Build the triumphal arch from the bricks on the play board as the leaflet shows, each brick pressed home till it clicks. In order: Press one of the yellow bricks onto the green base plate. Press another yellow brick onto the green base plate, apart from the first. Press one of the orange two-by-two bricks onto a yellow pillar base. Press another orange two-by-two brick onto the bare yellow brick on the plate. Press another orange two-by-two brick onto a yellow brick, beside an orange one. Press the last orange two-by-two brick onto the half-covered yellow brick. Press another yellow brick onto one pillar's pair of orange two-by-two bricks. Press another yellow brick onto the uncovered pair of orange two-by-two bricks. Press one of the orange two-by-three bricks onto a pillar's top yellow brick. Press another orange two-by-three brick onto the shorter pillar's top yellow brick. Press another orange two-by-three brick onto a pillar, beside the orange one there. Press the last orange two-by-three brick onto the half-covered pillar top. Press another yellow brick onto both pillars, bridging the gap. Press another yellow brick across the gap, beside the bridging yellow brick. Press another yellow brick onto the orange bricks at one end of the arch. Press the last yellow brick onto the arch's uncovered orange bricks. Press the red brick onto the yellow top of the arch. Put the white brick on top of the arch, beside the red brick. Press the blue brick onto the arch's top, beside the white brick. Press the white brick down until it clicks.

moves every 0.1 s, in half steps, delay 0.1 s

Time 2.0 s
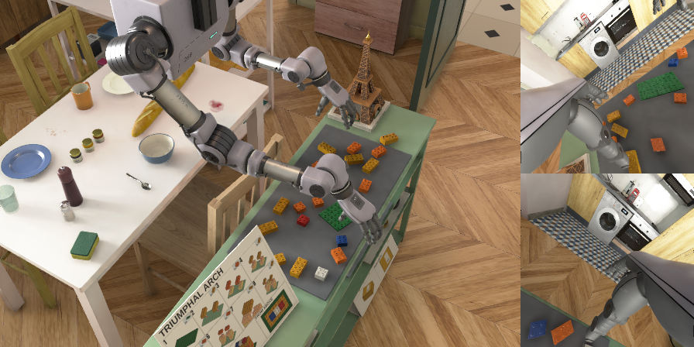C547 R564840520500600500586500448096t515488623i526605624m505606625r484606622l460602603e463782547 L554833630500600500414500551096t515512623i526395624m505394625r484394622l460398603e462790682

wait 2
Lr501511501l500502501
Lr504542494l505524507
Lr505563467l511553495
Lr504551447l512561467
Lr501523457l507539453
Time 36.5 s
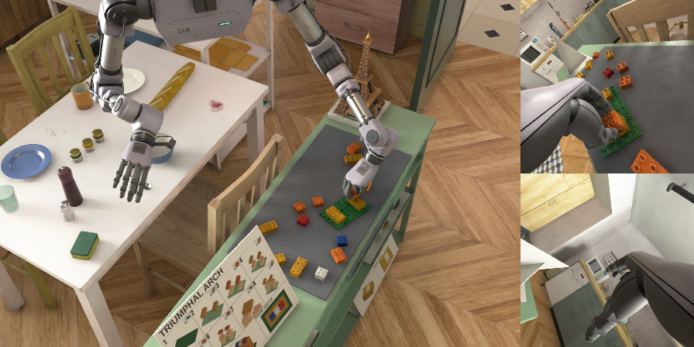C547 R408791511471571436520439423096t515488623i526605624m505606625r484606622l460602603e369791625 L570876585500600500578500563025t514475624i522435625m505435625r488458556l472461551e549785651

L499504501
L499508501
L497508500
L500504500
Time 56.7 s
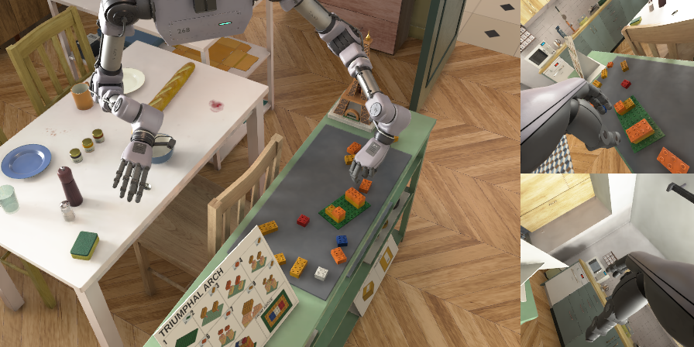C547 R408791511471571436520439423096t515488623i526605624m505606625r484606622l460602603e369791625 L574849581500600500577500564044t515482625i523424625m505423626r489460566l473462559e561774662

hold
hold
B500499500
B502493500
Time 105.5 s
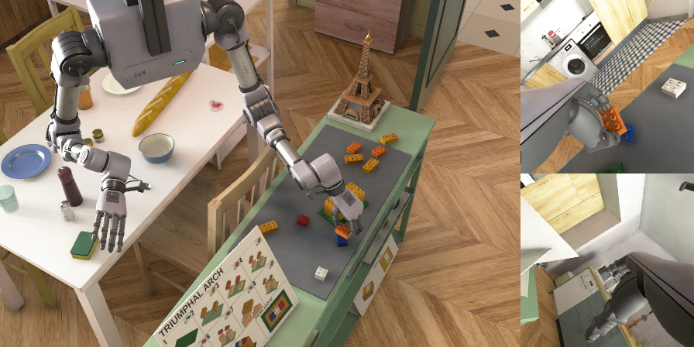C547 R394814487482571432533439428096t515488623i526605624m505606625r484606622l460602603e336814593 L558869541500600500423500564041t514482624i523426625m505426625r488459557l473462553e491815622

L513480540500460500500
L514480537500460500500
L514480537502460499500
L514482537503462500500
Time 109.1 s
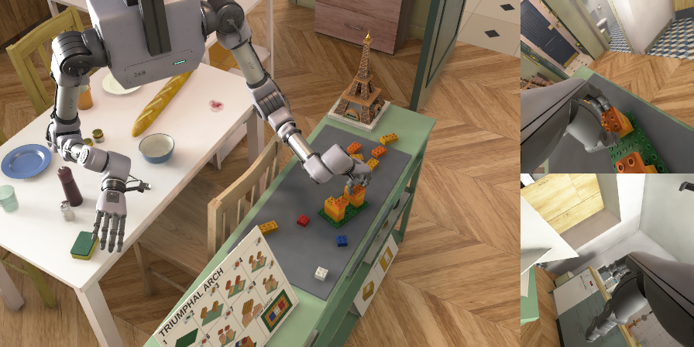C547 R394814487482571432533439428096t515488623i526605624m505606625r484606622l460602603e336814593 L572868582499600499424499435041t514482624i523426625m505426625r488458556l472461551e499813627

L500502503
L497502502
L497506502
L496512501500500503500
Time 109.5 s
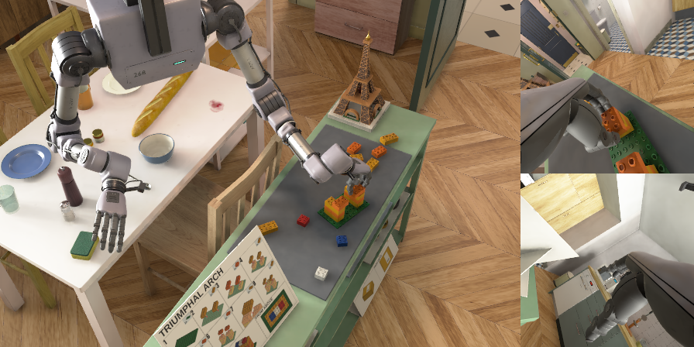C547 R394814487482571432533439428096t515488623i526605624m505606625r484606622l460602603e336814593 L572868582499600499424499435041t514482624i523426625m505427625r488458556l472461551e499813628

L496518501
L493526500
L490528503500500503500
L488532504501500504500
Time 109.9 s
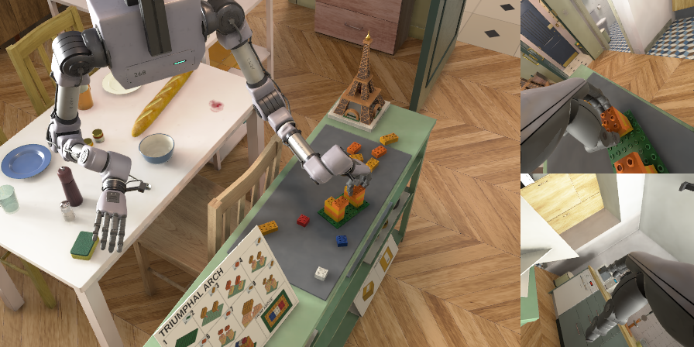C547 R394814487482571432533439428096t515488623i526605624m505606625r484606622l460602603e336814593 L572869582499600499424498435041t514483624i523427625m505427625r488458556l472461551e499813627

L488532504
L487532502
hold
Lm500522493r500499500l500499500
L487528502t504465490i499516496m500516495
L493514500500500503500t501487498i500506499m500506499
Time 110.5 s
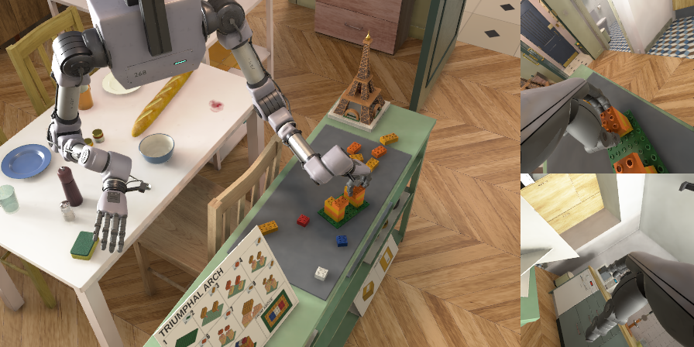C547 R394814487482571432532439428096t515488623i526605624m505606625r484606622l460602603e336814593 L572869582498600499424498435041t514483624i523427625m505428624r488458556l472461551e499813627

L498502501500500500500t500501500i500499500m500501500r500501500l500501500
L500500500m500500501
L500498500m500499500
Lt500500499i500499500
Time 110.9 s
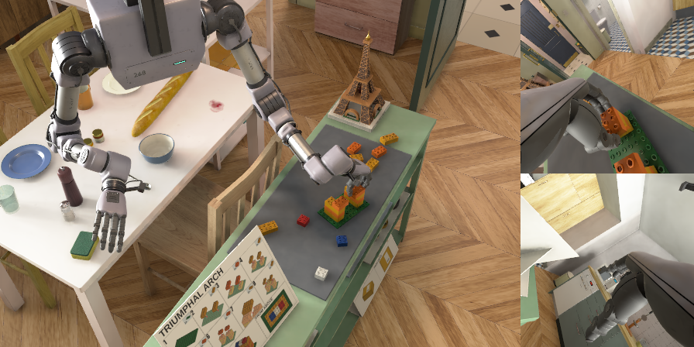C547 R394814487482571432533439428096t515488623i526605624m505606625r484606622l460602603e336814593 L572869582498600500424499435045t514486624i523425625m505426625r488458556l472461551e499813627

L500496500t500502500i500497500m500498499
L500490500t500506500i501493500m500494500r500501503l500501502
L500484500t501507500i501490500m500489500r500501505l500501504
L500476500t501504500i501493500m500491501r500501507l500501506
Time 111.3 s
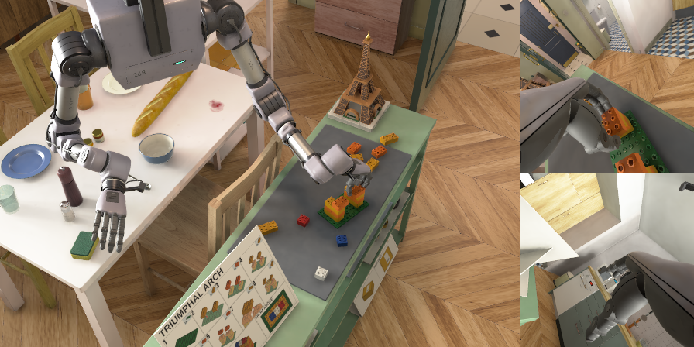C547 R394814487482571432533439428096t515488623i526605624m505606625r484606622l460602603e336814593 L572868582498600500424498435050t514488624i523422625m505423624r488459557l473461551e499813627

L500468500500500497500t501501500i500497500m500496500r500501506l500500506
L500464500r500500505l500500504
L500468500t500499500m500501500r500500503
L502482499502500499500l500500501
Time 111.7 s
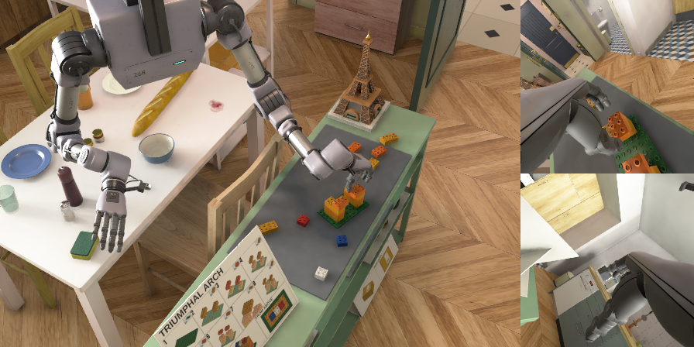C547 R394814487482571432533439428096t515488623i526605624m505606625r484606622l460602603e336814593 L572862582500600500424499435062t515492624i524415625m505415625r489460564l473462558e500813629

Lt500499500
hold
hold
L506504515t500498500i500502500m500502500
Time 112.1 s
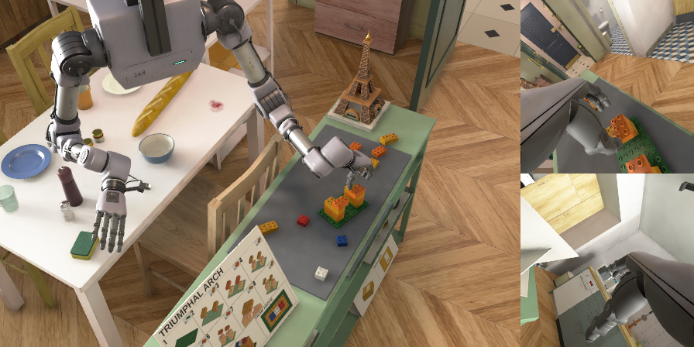C547 R394814487482571432533439428096t515488623i526605624m505606625r484606622l460602603e336814593 L572859582500600500424500435061t515491624i524416625m505416625r489460566l473462559e500812629

L515508531t500496500m500501500
L526514553500502500500t501490500i500505500m500504500r500500498l500500499
L533518570t500498500i500501500m500501500r500500501l500500501
L539520585500502500500t500502500r500500501
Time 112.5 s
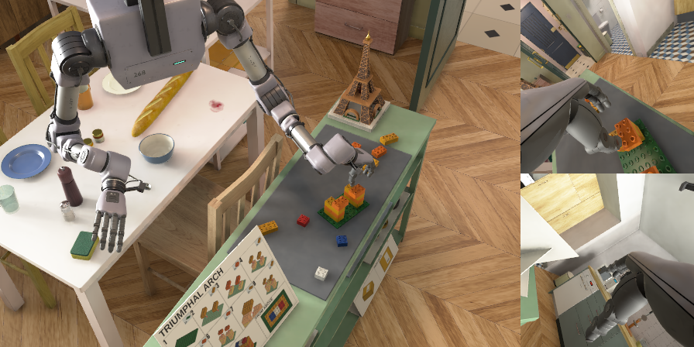C547 R394814487482571432533439428096t515488623i526605624m505606625r484606622l460602603e336814593 L575861588500600500424500435054t515487624i524418625m505417625r489460566l473462559e503812635

L543520592500502500500r500500501
L544522596500502500500
L543524595500502500500
L543524595500502500500
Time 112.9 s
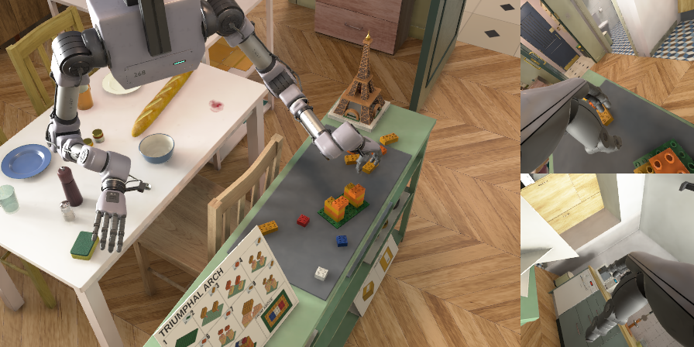C547 R394814487482571432533439428096t515488623i526605624m505606625r484606622l460602603e335814593 L584865607500600500423500437056t515489624i524418625m505418625r489460566l473462560e510806652

L545524594500504500500
L546526595
L543526592
L539526585500502500500
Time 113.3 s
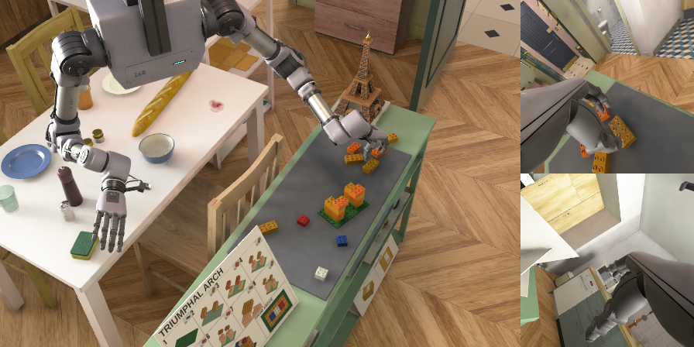C547 R394814487482571432533439428096t515488623i526605624m505606625r484606622l460602603e335814593 L594872629500600500421500438056t515489624i524418625m505418625r489460566l473462560e517796667

L535526573
L524530554
L514530534
L506524515
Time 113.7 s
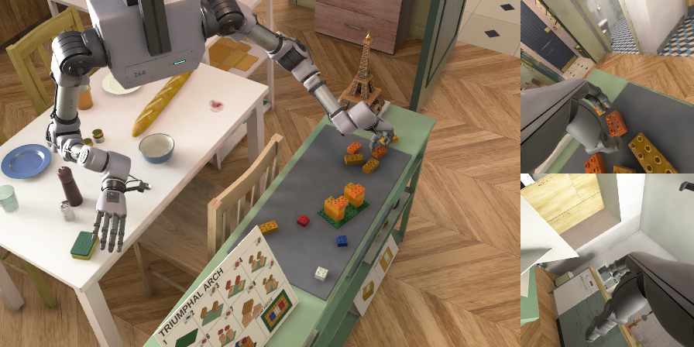C547 R394814487482571432533439428096t515488623i526605624m505606625r484606622l460602603e336814593 L601877643499600500421500439056t515489624i524418625m505418625r489460566l473462560e518794669

L503512505
hold
L500502500
hold
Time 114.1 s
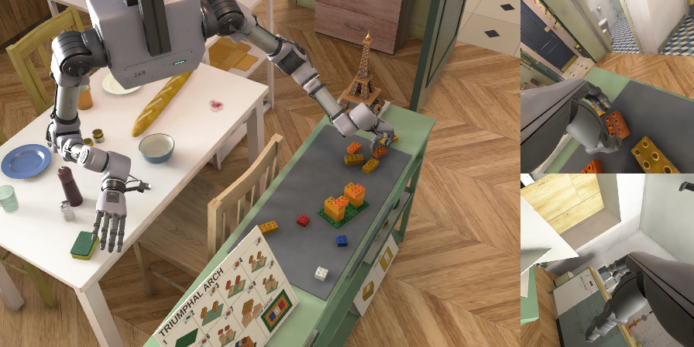C547 R394814487482571432533439428096t515488623i526605624m505606625r484606622l460602603e336814593 L602880645500600500421500439056t515489624i524418625m505418625r489460566l473462560e517795667

hold
L497500500499502498500
L496502498
L497508500500502500500
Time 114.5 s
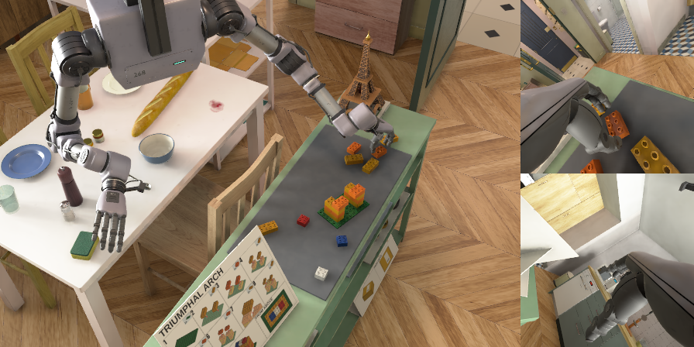C547 R394814487482571432533439428096t515488623i526605624m505606625r484606622l460602603e336814593 L601880645500600500420500439056t515489624i524418625m505418625r489460566l473462560e517796667

L499516498
L500520500
L500520500
L500512500
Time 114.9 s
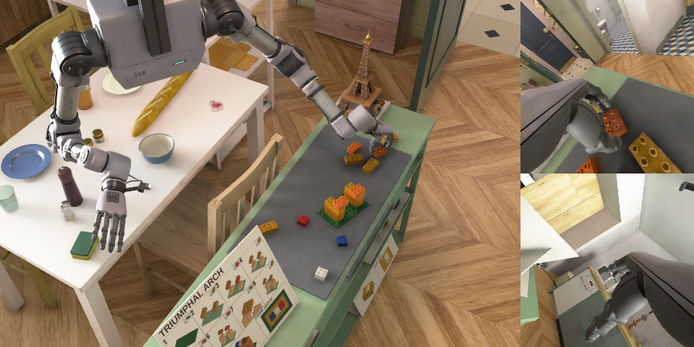C547 R394814487482571432533439428096t515488623i526605624m505606625r484606622l460602603e336814593 L601883645500600500420500440056t515489624i524418625m505418625r489460566l473462560e516797665

L500504500
hold
hold
Lt500498500i500502500m500501500
Lt500494500i500505500m500505500
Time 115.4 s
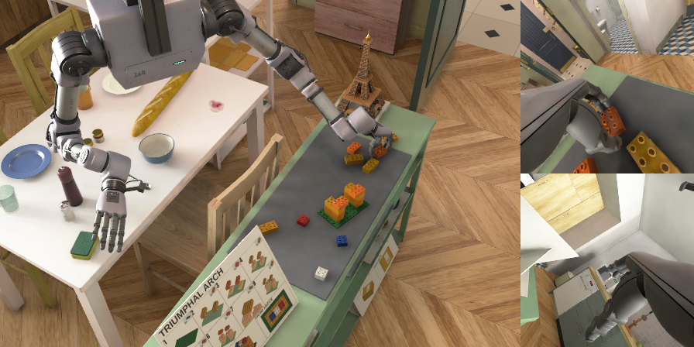C547 R394814487482571432533439428096t515488623i526605624m505606625r484606622l460602603e336814593 L601885644500600500420500440056t515489624i524418625m505418625r489460566l473462560e516798664

hold
Lt500495500i500505500m500505500
Lt500496500i500505500m500505500
Lt500501500
Lt501492499i500503500l500500499
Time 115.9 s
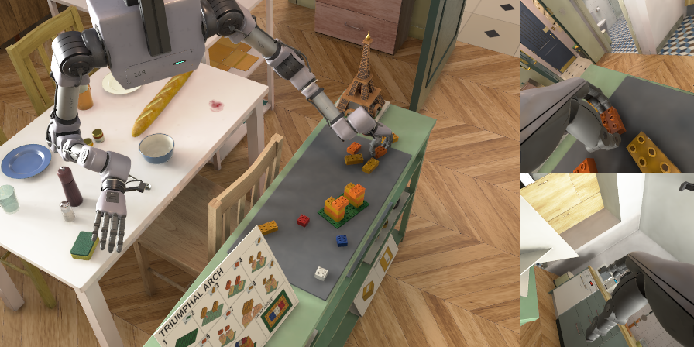C547 R394814487482571432533439428096t515488623i526605624m505606625r484606622l460602603e336814593 L601885644500600500420500440045t515484624i523424625m505424625r489460566l473462560e516798664

Lt502474494i499510498m500510497r500500497l500500498
Lt504458486i499518496m500517494l500500497
Lt504456484i498521495m500520493r500500497
L500498500t505456483i498524494m500522492r500500497l500500498
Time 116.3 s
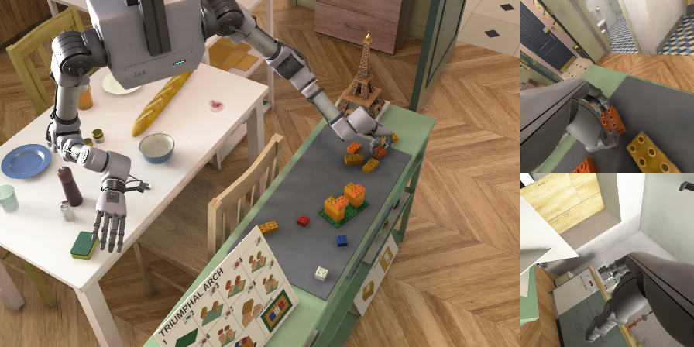C547 R394814487482571432533439428096t515488623i526605624m505606625r484606622l460602603e336814593 L601884644500600500420500440041t514481624i523425625m505425625r489460563l473462558e516798664

L500490500m500523491r500500497l500500498
L499478498m500523492r500500497l500500498
L494468487r500500497l500500498
L483464473
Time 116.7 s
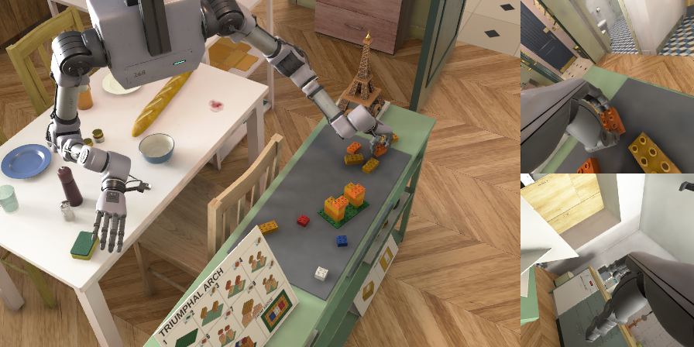C547 R394814487482571432533439428096t515488623i526605624m505606625r484606622l460602603e336814593 L601881644500600500420500440041t514481624i523425625m505425625r489460560l473462555e516797666

L471464452500498500500r500499497l500499498
L460466437
L453468423500498500500
L450470416500496503500t507456483r500499499l500499498
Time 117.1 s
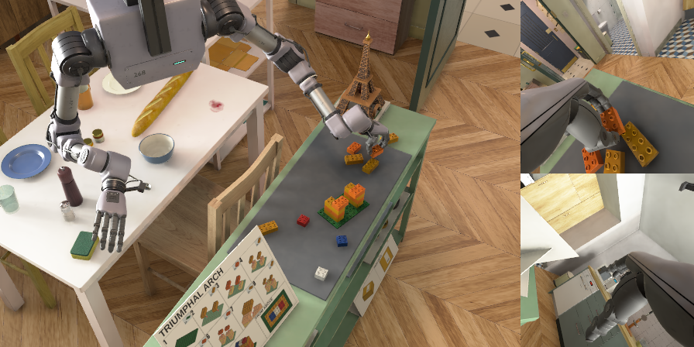C547 R394814487482571432533439428096t515488623i526605624m505606625r484606622l460602603e336814593 L594874633501600500421501439041t514481624i523425625m505425625r488459557l473461553e516795669

L450472413
L449472411500498500500
L446476413500496500500
L447478415
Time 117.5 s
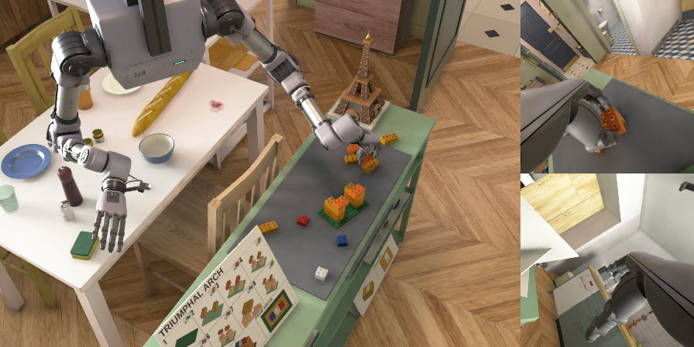C547 R394814487482571432533439428096t515488623i526605624m505606625r484606622l460602603e336814593 L583867615501600500422500437041t515481624i523425625m505425625r488458556l472460551e511802662

L447478412500496500500
L448480414
L454484422501498502500
L461488435501498502500
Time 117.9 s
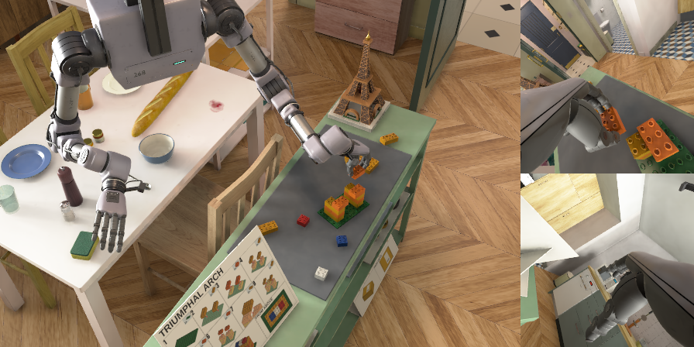C547 R394814487482571432533439428096t515488623i526605624m505606625r484606622l460602603e336814593 L572863597501600500424500435041t515481624i523425625m505425625r488458556l472460551e503811648

L471490452
L480496468
L490502485
L498504497
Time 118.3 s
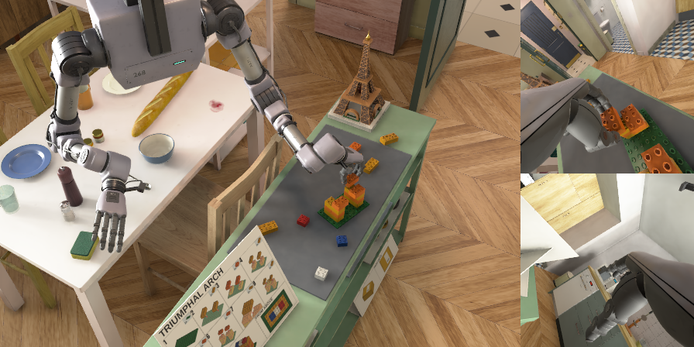C547 R394814487482571432533439428096t515488623i526605624m505606625r484606622l460602603e336814593 L566861587500600500424500435041t515481624i523425625m505425625r488458556l472460551e497814636

L501504502
hold
hold
L500500500500498500500
hold
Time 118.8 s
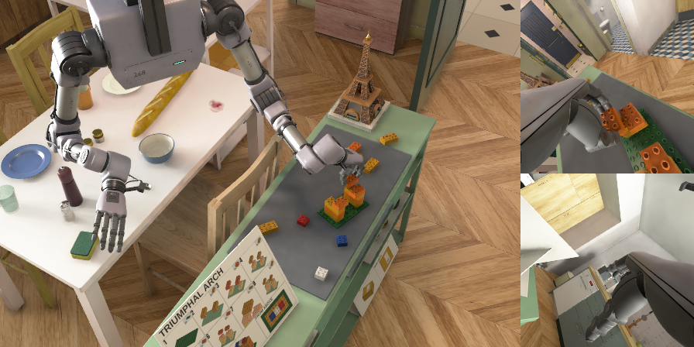C547 R394814487482571432533439428096t515488623i526605624m505606625r484606622l460602603e336814593 L566862587500600500424500435041t515481624i523425625m505425625r488458556l472460551e497814636

hold
L500504500497500500500
L498510501496500498500
L498516501
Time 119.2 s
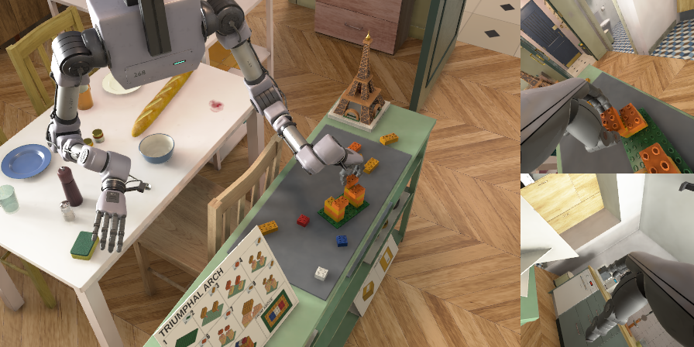C547 R394814487482571432533439428096t515488623i526605624m505606625r484606622l460602603e336814593 L566862587500600500425500434041t515481624i523425625m505425625r488458556l472460551e497814636

L500522500
L502520499
L502516499
L502512499
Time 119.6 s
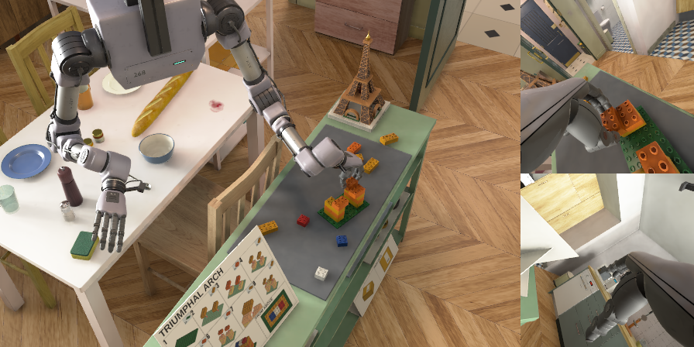C547 R394814487482571432533439428096t515488623i526605624m505606625r484606622l460602603e336814593 L566866587501600499425500434041t515481624i523425625m505425625r488458556l472460551e496814636

L500508497
L498502497
L498502497
hold
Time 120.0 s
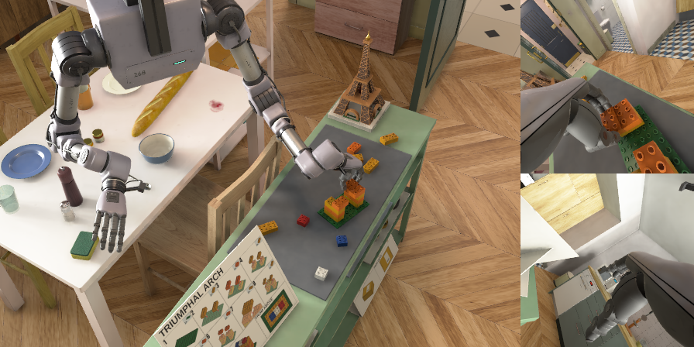C547 R394814487482571432533439428096t515488623i526605624m505606625r484606622l460602603e336814593 L566868587501600499425500434041t515481624i523425625m505425625r488458556l472460551e495815635

L502502499
L504502502
hold
L500502503
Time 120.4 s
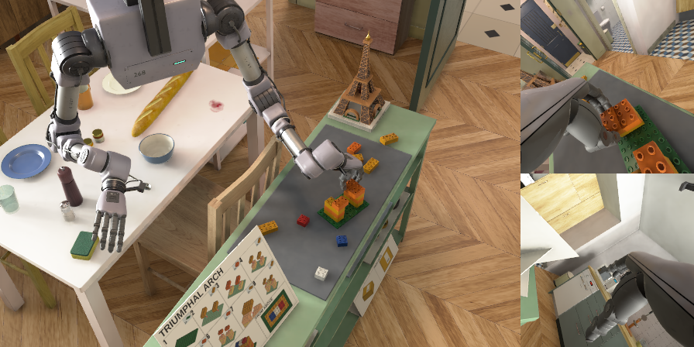C547 R394814487482571432533439428096t515488623i526605624m505606625r484606622l460602603e336814593 L567868587501600499425500434041t515482624i523426625m505426625r488458556l472460551e495815635

L497502502
L498506501
L497512500501500502500
L496518501
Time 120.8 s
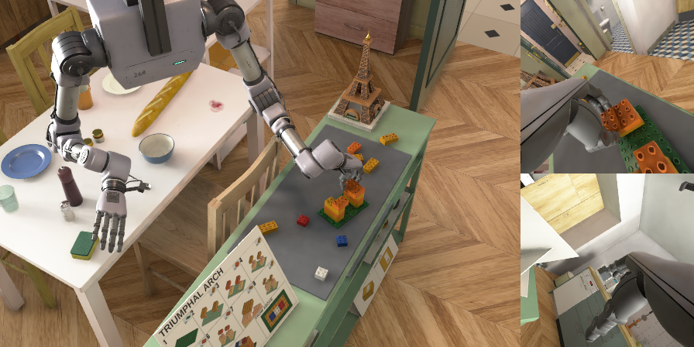C547 R394814487482571432533439428096t515488623i526605624m505606625r484606622l460602603e336814593 L566868587501600499425500434041t515482624i523426625m505426625r488458556l472460551e495815635

L494524502501500504500
L491528501
L490532503499500506500
L488532504
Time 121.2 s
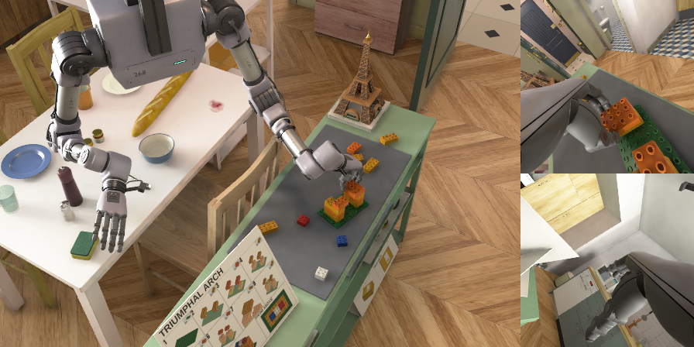C547 R394814487482571432532439428096t515488623i526605624m505606625r484606622l460602603e336814593 L567869587500600499425500434041t515482624i523426625m505426625r488458556l472460551e495815635

hold
hold
L494514502500500503500t502476495i499511498m500511498
L497502500500500500500t499500500i500501500m500501500
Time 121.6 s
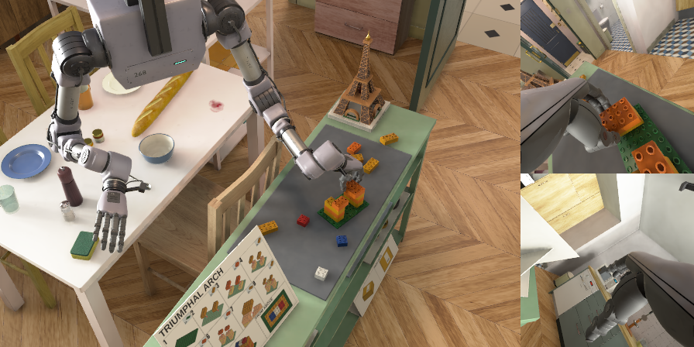C547 R394814487482571432532439428096t515488623i526605624m505606625r484606622l460602603e336814593 L567869587500600499425499434041t515482624i523426625m505426624r488458556l472460551e495815635

L500500500t500501500i500499500m500500501
L499500498m500499500
L499498498t500500499i500499500
L499496498m500500499
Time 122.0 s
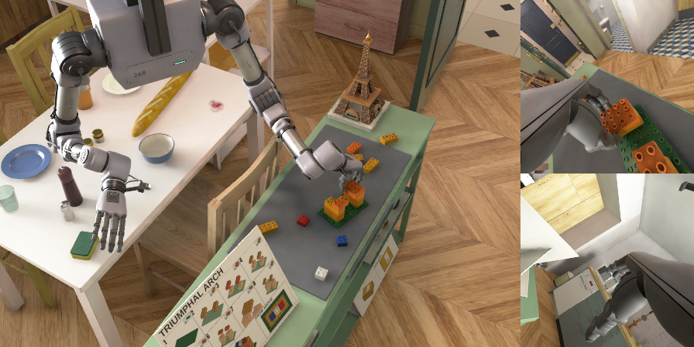C547 R394814487482571432533439428096t515488623i526605624m505606625r484606622l460602603e336814593 L567869587500600499425499434046t515485624i523424625m505424625r488458556l472460551e495815635

L502490499t500504500i500496500m500496500
L502482503t500508500i501491500m500491500r500501505l500501504
L503468515t501509500i501489500m500488500r500502506
L505458531500498500500i501493500m500492500r500502508l500501505
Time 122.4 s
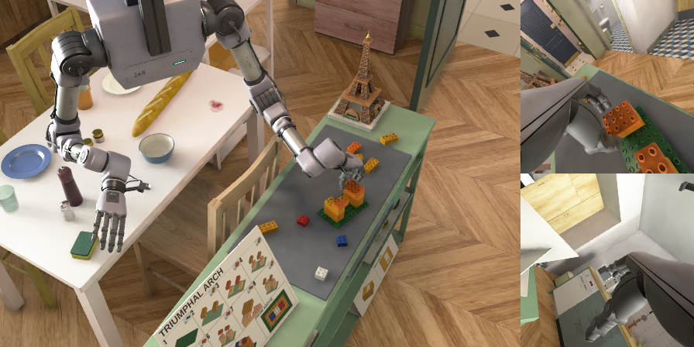C547 R394814487482571432533439428096t515488623i526605624m505606625r484606622l460602603e336814593 L567866588500600499425499434057t514490624i524418625m505418625r488459559l473461553e496814635

L510464552500496500500t500502500i500498500m500497500l500501504
L514480568500496500500m500501501r500500504l500501504
L516496584501496502500
L517508593501494502500m500501500
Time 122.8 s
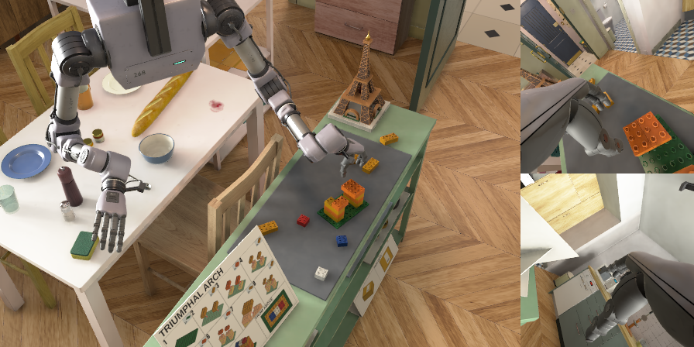C547 R394814487482571432533439428096t515488623i526605624m505606625r484606622l460602603e335814593 L569860599500600499426499432065t515493624i524413625m505413625r489460565l473462559e501812647

L520518597500494500500
L518526595500494500500
L518532595500494500500
L517536593502494499500
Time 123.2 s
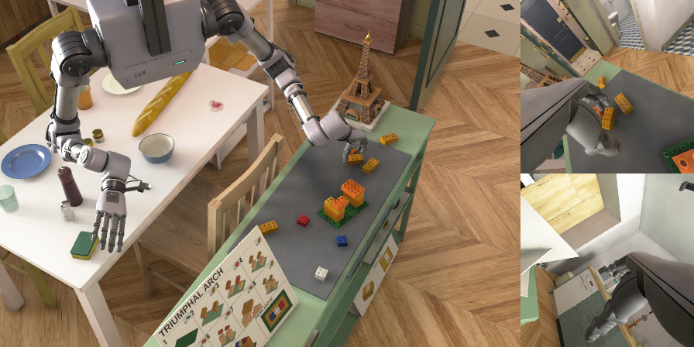C547 R394814487482571432533439427096t515488623i526605624m505606625r484606622l460602603e335814593 L573865622500600499430499429065t515493624i524413625m505414625r489460566l473462559e509800671

L518540595503494500500
L517540593501494502500
L517538586500494500500
L513536574
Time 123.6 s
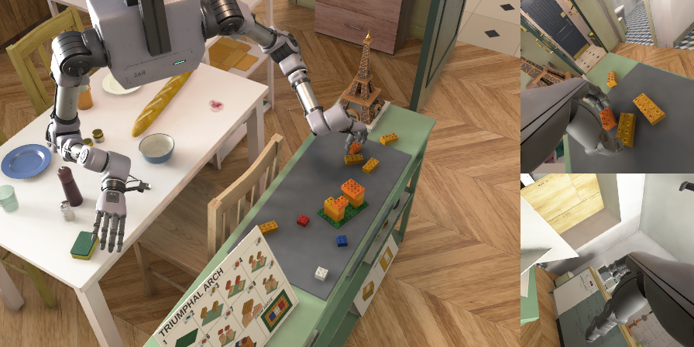C547 R394814487482571432533439427096t515488623i526605624m505606625r484606622l460602603e335814593 L577873641500600500433499426065t515493624i524413625m505414625r489460566l473462559e511791681

L508534553500496500500
L506528533
L504520517
L502512506
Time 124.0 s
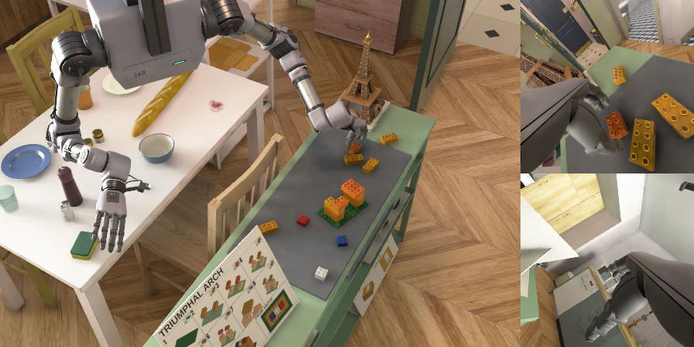C547 R394814487482571432533439428096t515488623i526605624m505606625r484606622l460602603e336814593 L578879649500600499434499425065t515493624i524413625m505414625r489460566l473462559e511791682

L500506500
hold
hold
hold
L499508498t500495500i500503500m500503500
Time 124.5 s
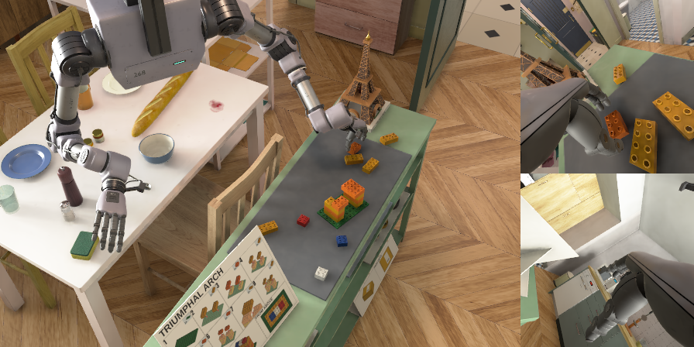C547 R394814487482571432533439428096t515488623i526605624m505606625r484606622l460602603e336814593 L579880650500600500434499425065t515493624i524413625m505414625r489460566l473462559e510792681

L496516498502502499500t500493500i500505500m500505500
L496518498m500505500
L497516500t500495500i500505500m500505500
L503512500t500496500i500505500m500505500
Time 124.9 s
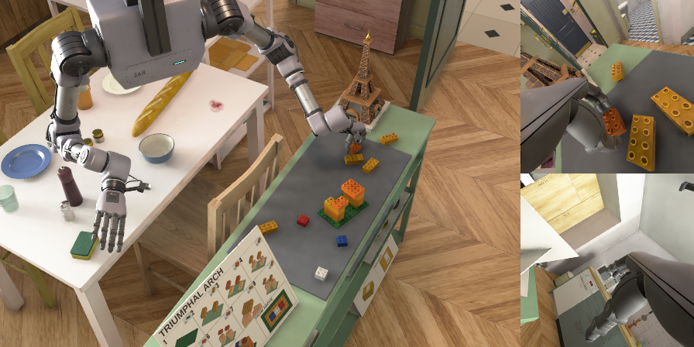C547 R393814487482571432533439428096t515488623i526605624m505606625r484606622l460602603e336814593 L578883649500600500434500425054t515487624i524418625m505418625r489460566l473462559e508795680

L501508502t500496500i500505500m500505500
Lt500496500i500505500m500505500
Lt500496500i500505500m500505500
Lt500500501i500501500m500501500
Lt501483498i499507499m500507498r500500499l500500499
